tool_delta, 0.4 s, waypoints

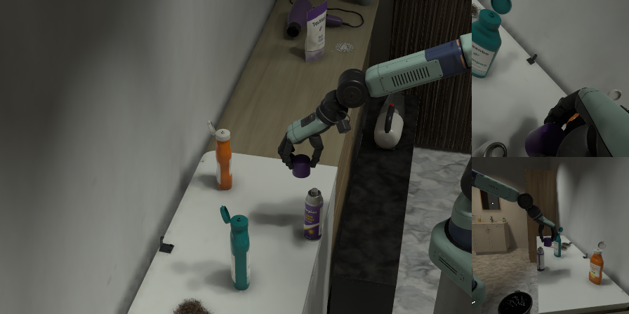R 137 1184 1540, 0 100 0, -100 0 2, 38, tips 15 20 124, 20 72 126, 4 74 125, -12 66 122, -28 68 109. Camera 1389, -1 60 80, 100 2 0

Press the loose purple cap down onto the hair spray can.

R544468493501500490485t504539485i500475492m500486496r500500500l500500500
